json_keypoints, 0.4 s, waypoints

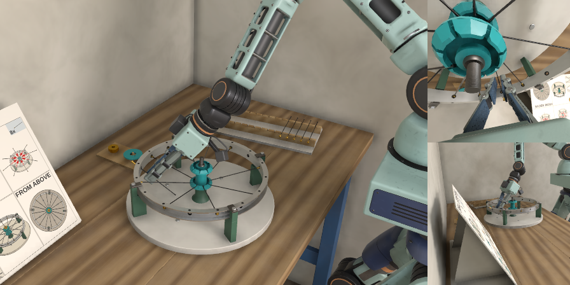R 585 186 75, 58 24 -78, -38 92 0, 13. Base. Camera -19 967 752, 42 -75 -51, -86 -51 3
{"arm": {"points": [516.4, 157.9, 168.7, 591.7, 171.1, 74.8, 579.1, 201.6, 74.8]}, "base": [0.0, 0.0, 0.000]}

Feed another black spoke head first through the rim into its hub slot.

{"arm": {"points": [516.3, 157.7, 169.0, 591.5, 170.9, 75.0, 579.0, 201.4, 75.0]}, "base": [0.1, 0.0, 0.000]}
